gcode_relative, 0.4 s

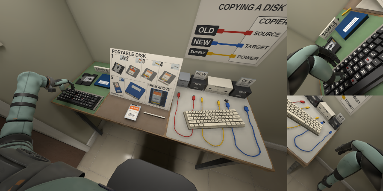R 299 -478 172, 0 0 -100, 100 0 0, 81, tips 13 -10 103, 18 89 104, 3 90 105. L 405 639 75, 0 1 -100, -100 -6 0, 24, tips 13 -21 104, 20 -58 105, 6 -58 105. Base. Head 19 43. Camera 141 27 548, 59 23 -78, 31 -95 -4

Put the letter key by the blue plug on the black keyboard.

T1 G91 G1 X0.0 Y-0.3 Z-0.3
T2 G91 G1 X4.1 Y-101.4 Z18.3 A0.3 B-0.2 C-0.8 S25.9
